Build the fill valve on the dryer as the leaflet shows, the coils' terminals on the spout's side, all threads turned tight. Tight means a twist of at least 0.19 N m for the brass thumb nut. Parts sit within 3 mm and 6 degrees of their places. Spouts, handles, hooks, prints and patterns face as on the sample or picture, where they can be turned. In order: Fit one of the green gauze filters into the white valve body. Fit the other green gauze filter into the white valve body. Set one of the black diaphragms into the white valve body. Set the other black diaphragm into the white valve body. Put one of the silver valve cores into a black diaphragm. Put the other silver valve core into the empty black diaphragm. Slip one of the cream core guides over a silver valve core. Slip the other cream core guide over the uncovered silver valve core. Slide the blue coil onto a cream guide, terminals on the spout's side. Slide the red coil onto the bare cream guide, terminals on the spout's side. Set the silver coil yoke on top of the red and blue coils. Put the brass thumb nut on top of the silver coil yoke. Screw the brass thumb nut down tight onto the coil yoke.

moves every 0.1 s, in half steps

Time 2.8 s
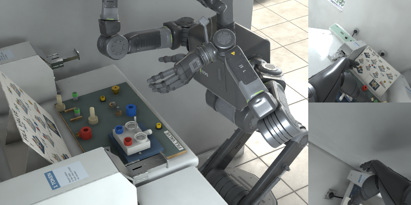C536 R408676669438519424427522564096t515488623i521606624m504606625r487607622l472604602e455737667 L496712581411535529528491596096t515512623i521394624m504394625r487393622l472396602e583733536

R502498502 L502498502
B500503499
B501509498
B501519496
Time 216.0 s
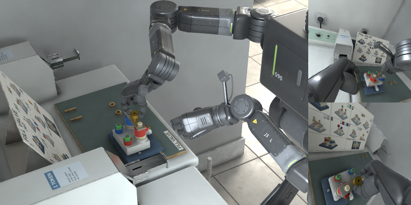C536 R477750578500600500411500545015t514526624i515566625m507545563r490543556l478542551e503699645 L512731545457558569585500553006t515469624i515437626m506457574r490460566l479461559e599727464

R502496500500490500500t500499500i500502500e502490509
R502498500500456498500t500499500i500502500
R502498500500420498500t500498500i500503500
R503498503500400500500t500497500i500503500
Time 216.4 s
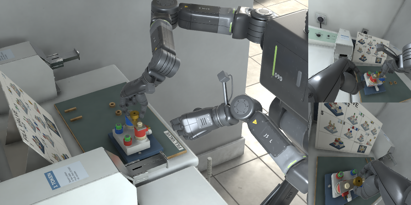C536 R477750577501600500402501518018t514524625i515569625m507545563r490543556l478542551e505698652 L511732544457558570585500553006t515469624i515437626m506457574r490460566l479461559e599727464

R503498503500396500500t500497500i500502500e529502592
R504498501500394500500t501498500m500499503r500499502l500499501
R502498498498396500500i500501500m500499506r500499504l501497503
R502498498498400500500t501500500r501497505l501498505
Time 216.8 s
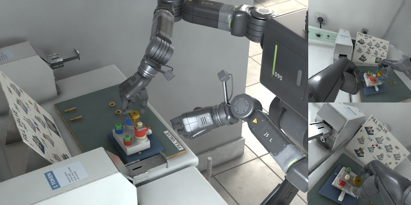C536 R477750578501600501414501449021t514521625i515571625m507544566r490542558l478540552e510699668 L512731545457558569585500553006t515469624i515437626m506457574r490460566l479461559e599727464

R502498500498404500500m500500506r500499506l500499503
R502498500498408500500m500500506l500500502
R502498500498412500500r500501503l500500502e501508504
R502496498498412500500r500500502
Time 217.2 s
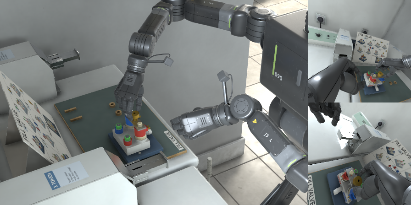C536 R477750578501600501463501407022t515521625i515572625m507544573r490540564l478539556e513701673 L511731545457558569585500553006t515469624i515437626m506457574r490460566l479461559e599727464

R502496498498408502500r500500502l501500502e486528472
R504498499500404502500
R504500499500400500500r500500501l500500502
R504496499500396500500
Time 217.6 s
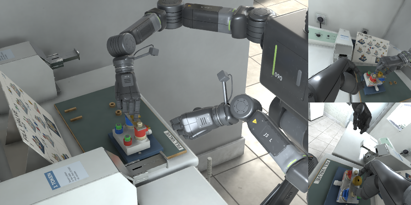C536 R477750578500600501527501404022t515521625i515572625m507544574r490540566l479539558e509706665 L511732545457558569585500553006t515469624i515437626m506457574r490460566l479461559e599727464

R504498499500394500500l500500501
R504496499500406500500e475496410
R504498499500438500500 Le500494498
hold
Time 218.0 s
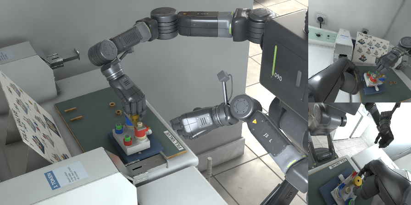C536 R477749577500600500578499437022t515521625i515572625m507544574r490540566l478539559e504706649 L511732545457558569585500553006t515469624i515437626m506457574r490460566l479461559e599727464

hold
hold
hold
hold
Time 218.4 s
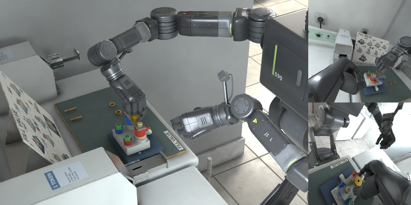C536 R477749578500600500579500439022t515521625i515572625m507544574r490540566l478539559e504706649 L512731545457558569585500553006t515469624i515437626m506457574r490460566l479461559e599726464

R502498498500502500500t500504500i500497500
R502498498500504500500t500506500i500495500
R504498501500504500500
R504498501500504502500t500505500i500495500
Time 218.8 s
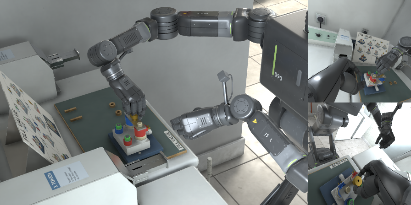C536 R477750578500600500578500437016t514525625i515568625m507544574r490540566l478539559e504706649 L511731545457558569585500553006t515469624i515437626m506457574r490460566l479461559e599726464

R504496501500506502500t501500500i500495500
R502496500500512500500t501504499i500497499
R502498500500544500500t501511497i501492497m500500498r500500498l501500498
R502498500500580500500t502517496i502486496m500500497r500500497
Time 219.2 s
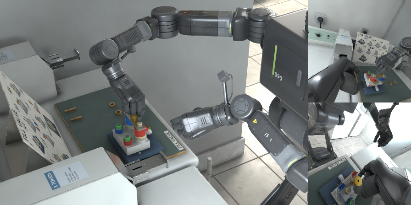C536 R477750577500600500569500428015t514526625i515566625m507544573r490540566l479539559e505707653 L511731545457558569585500553006t515469624i515437626m506457574r490460566l479461559e599726464

R502496502500600500500t502517495i502486496l501501497
R502496500500602500500m500500497r500500497
R502498498500600500500t502515496i502485496m500500497r500500497l501500498e527482563
R502496498500596502500m500500497l500500498
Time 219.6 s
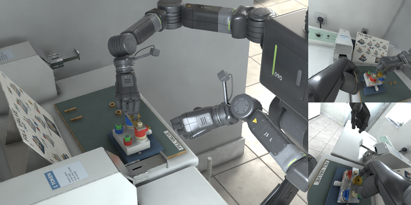C536 R477750578500600501506501400013t513528624i515567625m507544569r490540562l479540556e510705668 L511731545457558569585500553006t515469624i515437626m506457574r490460566l479461559e599726464

R502496498500592502500t503515496m500500497r500500497l500500498
R502496498500590502500
R502496498498590500500t504513497i502487497m500500497r500501497l500501498
R502496498500594500500t504508498i501492498m500500497l500501498e493504486
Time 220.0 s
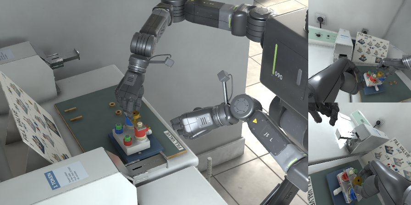C536 R477750578500600501446501416013t512528624i515567625m507544566r490540559l479540554e513702673 L511732545457558569585500553006t515469624i515437626m506457574r490460566l479461559e599726464

R502498498500600500500t505510498i501490497r500501498l500501498
R502498498500604500500t506512497i501488497m500501498
R500496500500604500500t506514497i501487497r499501499l500501499
R502496500502604500500t507516496i502486496e468490415
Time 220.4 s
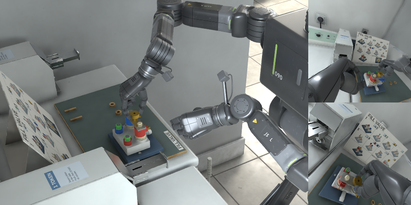C536 R477750578501600500404501471013t511527624i516566625m507545563r490541557l478541552e509703665 L511731545457558569585500553006t515469624i515437626m506457574r490460566l479461559e599726464

R502498500502606500500e469480409
R502496500502606500500t509516496r500501499
R502496498500590500500t511516496i501487496e482478416 Le500502500
R503496495502552500500
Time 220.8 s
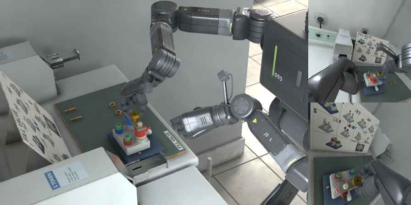C536 R477750579500600500408501539012t508528623i517564625m507545563r490542556l478542551e504700648 L512731545457558569585500552006t515469624i515437626m506457574r490460566l479461559e599727464

R503496495502520500500t514516496
hold
Ri501491497
Rt509512497i501492498
Rt504505499i500497499e500488498
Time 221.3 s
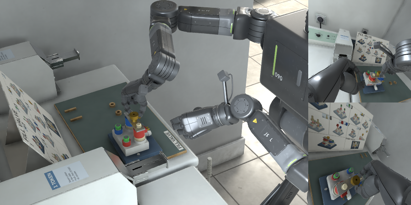C536 R477750579500600501411499546010t512529624i516563624m507545563r490543556l478542551e503699645 L512731545457558569585500553006t515469624i515437626m506457574r490460566l479461559e599727464

R499496494498498500500t500499500i500501500
R499496494498496500500t500499500i500501500e502482502
R501498496500494498500t501498500i500501500e502484502
R503498497500490498500t502498500i500502500e502488502
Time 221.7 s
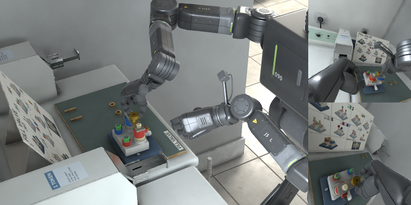C536 R477750578500600500410499544013t509526624i516565625m507545563r490543556l478542551e503696645 L511731545457558569585500553006t515469624i515437626m506457574r490460566l479461559e599727464

R502498498498488498500t502496500i500504500
R502498500496486499500t502497500
R503498503492488500500
R503498505486484499500t502499500i500501500m500499504r500498502l500499501
